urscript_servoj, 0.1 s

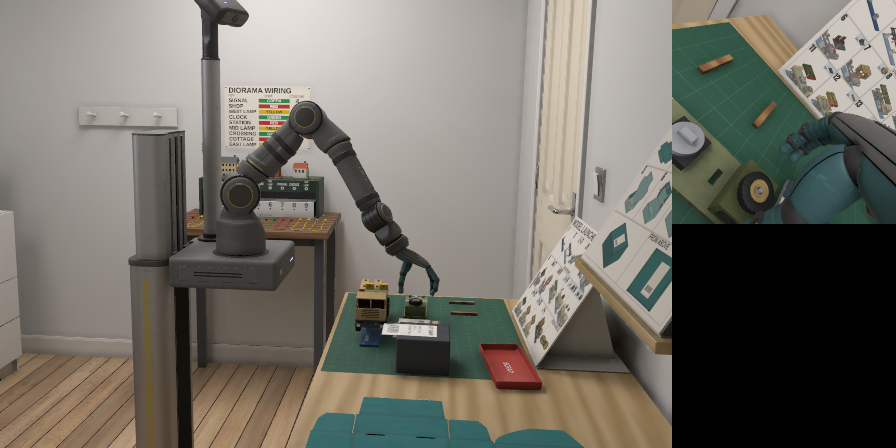R joints -13 36 -22 114 -66 -14 69, 530 -35 72, 0 0 -100, 100 -1 0, 66, tips 13 -1 105, 17 78 106, 4 79 105. Torso joints 585. Base. Camera 529 -1930 566, -11 98 -17, 99 11 1
servoj([-0.2237, 0.6270, -0.3890, 1.9940, -1.1434, -0.2508, 1.2010])
rq_move(45)
set_thumb([0.013, -0.001, 0.105])
set_index([0.017, 0.078, 0.106])
set_middle([0.004, 0.079, 0.105])
set_torso([0.585])
set_base([0.000, 0.000, 0.0000])

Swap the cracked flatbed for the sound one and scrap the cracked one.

servoj([-0.2306, 0.6301, -0.3969, 1.9963, -1.1258, -0.2555, 1.1887])
rq_move(46)
set_thumb([0.013, 0.000, 0.105])
set_middle([0.004, 0.078, 0.105])
